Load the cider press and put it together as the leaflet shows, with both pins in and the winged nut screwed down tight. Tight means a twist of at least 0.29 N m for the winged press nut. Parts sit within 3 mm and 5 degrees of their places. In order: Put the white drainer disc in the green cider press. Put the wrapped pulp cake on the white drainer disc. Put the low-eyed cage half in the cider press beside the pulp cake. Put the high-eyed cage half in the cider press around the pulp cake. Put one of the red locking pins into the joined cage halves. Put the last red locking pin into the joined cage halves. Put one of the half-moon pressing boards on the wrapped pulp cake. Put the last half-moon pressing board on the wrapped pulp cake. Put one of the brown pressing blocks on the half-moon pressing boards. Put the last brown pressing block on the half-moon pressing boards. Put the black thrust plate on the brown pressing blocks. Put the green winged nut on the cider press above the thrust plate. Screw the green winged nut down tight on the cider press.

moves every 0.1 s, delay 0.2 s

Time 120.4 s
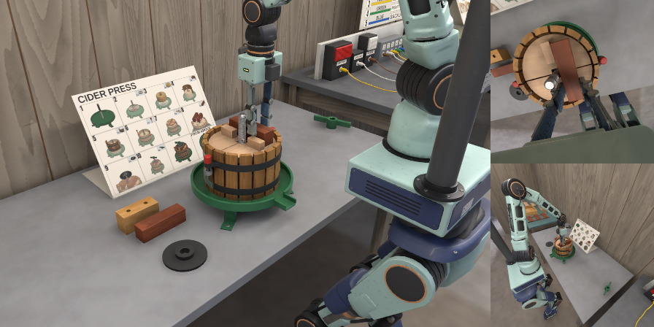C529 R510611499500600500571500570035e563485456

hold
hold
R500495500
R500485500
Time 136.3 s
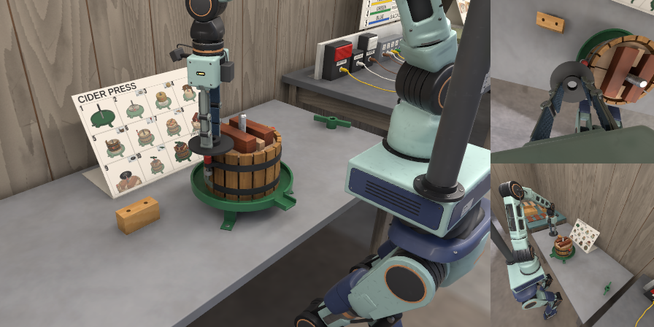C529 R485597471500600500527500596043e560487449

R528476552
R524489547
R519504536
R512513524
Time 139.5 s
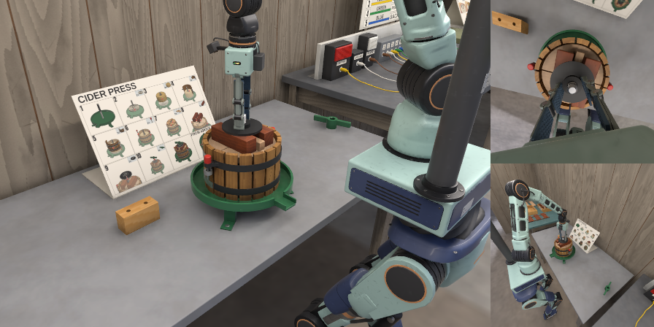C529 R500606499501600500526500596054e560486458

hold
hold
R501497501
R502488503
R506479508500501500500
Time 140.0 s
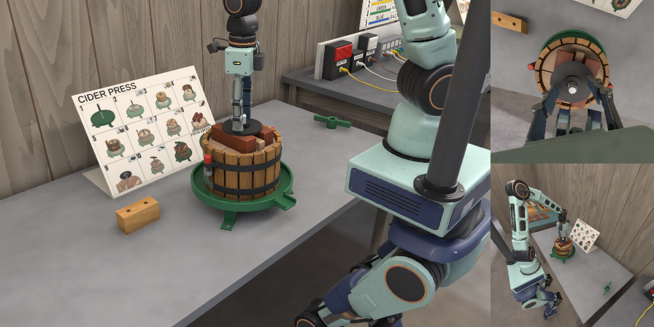C529 R500606499501600500526500596069e560486458

R514474519
R523476532500502500500
R530483543500503500500
R534492550500503500500
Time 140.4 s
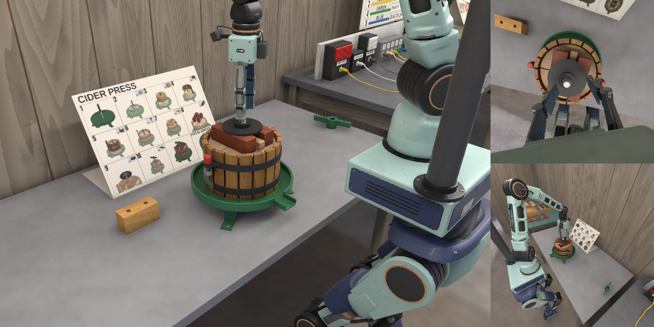C529 R503598503500600500527500596069e566484460

R537500554500503500500
R537506553500503499500
R537509552500503499500e485506516
R536512552500503499500e482509519
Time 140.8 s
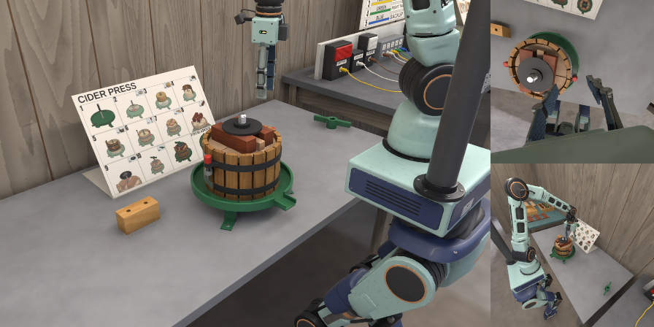C529 R517593523499600499531501595069e570483466

R535514551501503500500e482511524
R536517552501504500500
R536518552501504500500
R535520551501503500500
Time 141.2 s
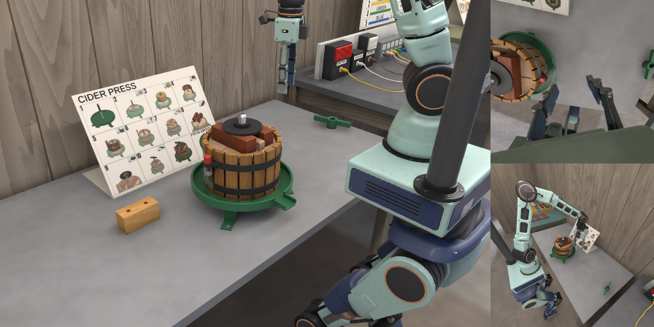C529 R533598546500600498536502593069e563487475

R535521550501503500500
R534522549501503500500
R534524550502503500500e494525542
R533525549502503500500
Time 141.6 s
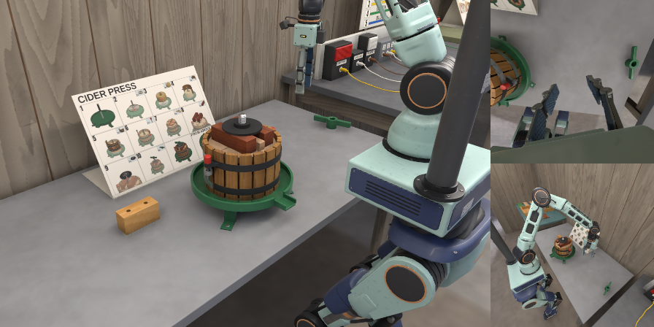C529 R549607568500600498540502591069e557495492

R533526548501503499500
R533528548501503500500
R532530548502503500500
R530532546502503500500
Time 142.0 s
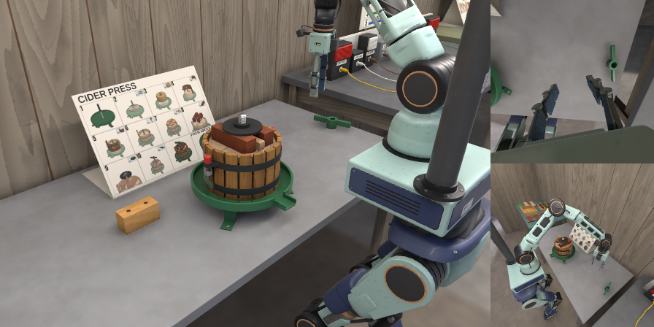C529 R564618589500600498544502590069e557507512

R529535545501503500500e516544539
R526536540501502500500e517544535
R521536533502502500500e517539527
R514531523e512531518
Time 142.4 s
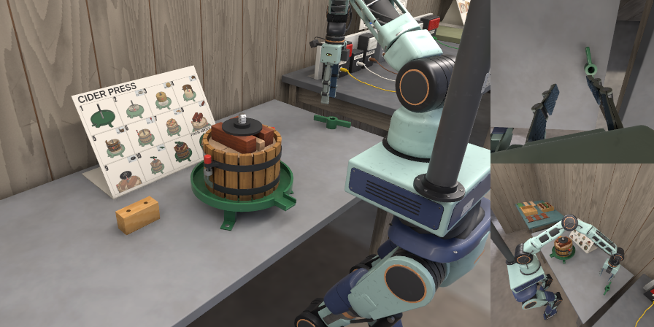C529 R578632609500600498548502588069e564525532

R507523513
R501514506
R499506501501501500500
hold
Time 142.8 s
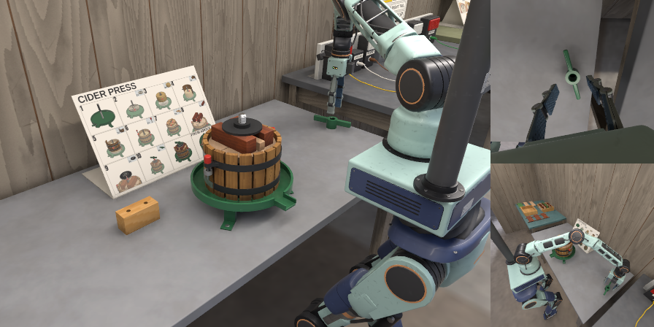C529 R585645619500600498550502587069e570540541

hold
hold
hold
R499509501
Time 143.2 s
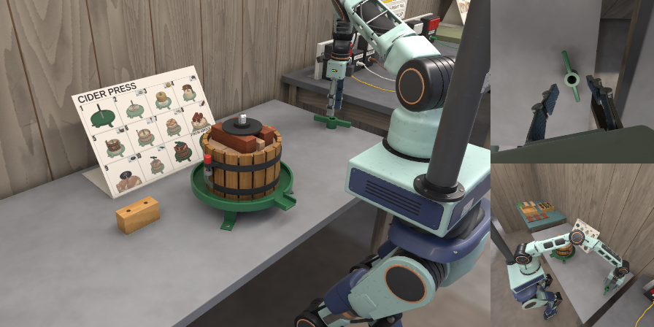C529 R585647619500600499550501586069e570541541

R498519501501499500500
R499524500
R500521500
R500516500
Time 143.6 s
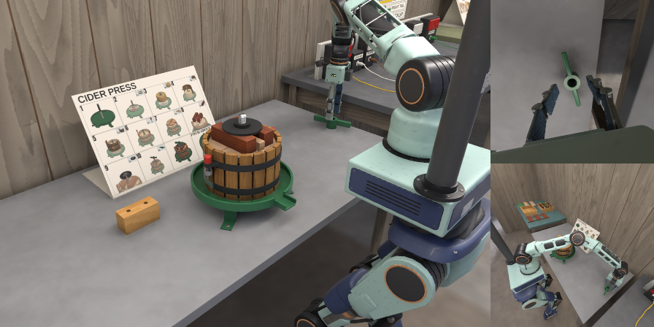C529 R585652620500600500550500587069e570543542

R499511500
R499506500
hold
hold
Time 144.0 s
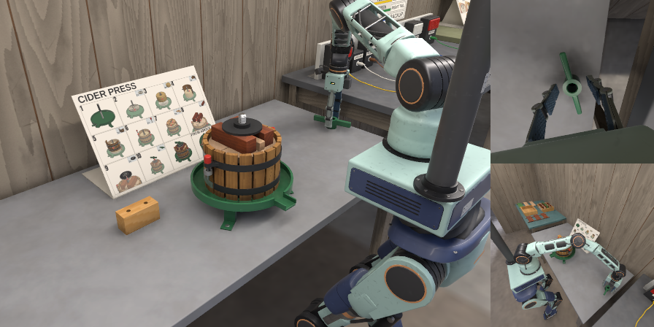C529 R585659620500600500550500587069e570547543

R500500500
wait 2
R500500500500500500460
R500500500500500500460
R500500500500500500460
R500500500500500500460
R500500500500500500460
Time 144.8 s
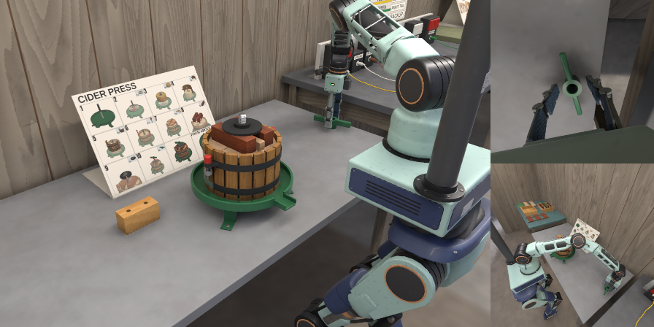C529 R585659620500600500550500587063e570547543

R500500500500500500460
hold
hold
R499495499
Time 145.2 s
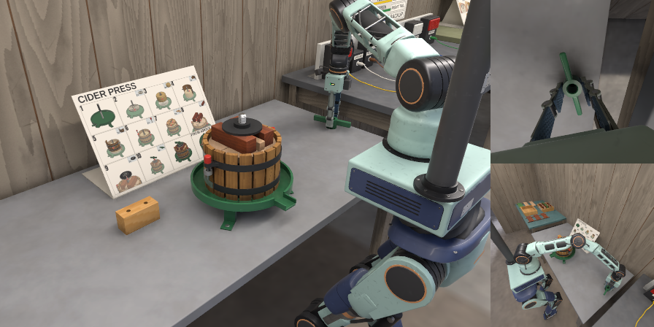C529 R585659620500600500550500587040e570547543

R497486496
R491474488500499500500
R484465477500497500500
R477462467500495500500e477457473
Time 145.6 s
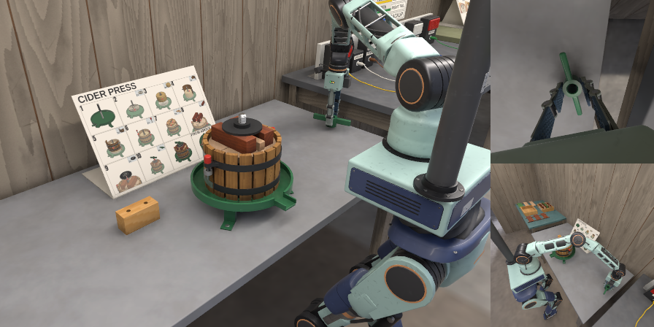C529 R584655618500600500550500587040e570545543

R472462460499495499500
R469464456499495499500
R469465455499495500500
R469467454499495500500
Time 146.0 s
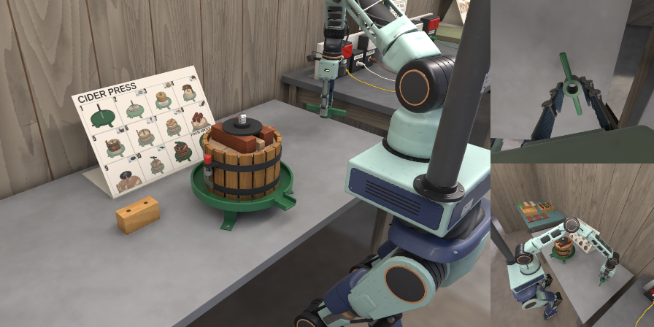C529 R573640603500600501544499590040e561527531

R468467453499494500500
R467468453499494500500e491468456
R468469454498494500500
R467470452498494499500
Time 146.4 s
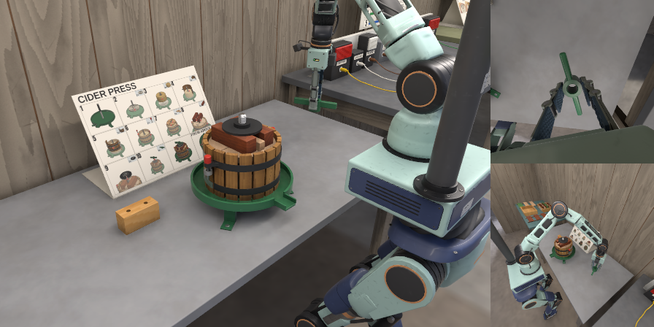C529 R559626583500600501536499593040e555508512

R466471452499494500500
R466472452500495500500
R467472452499495500500
R467473452499494500500e512483463
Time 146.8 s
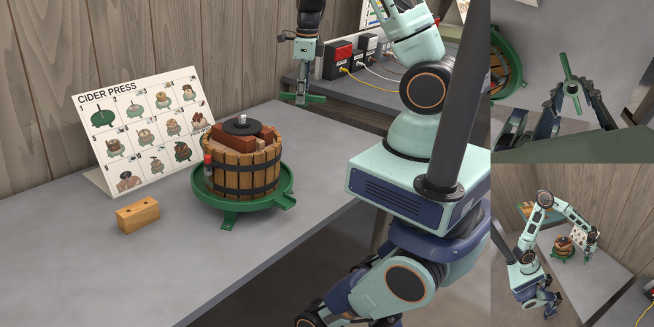C529 R545614563500600500528500596040e555496493

R466474452499494500500
R465475451499494500500
R466476452500494500500
R465476451499494500500
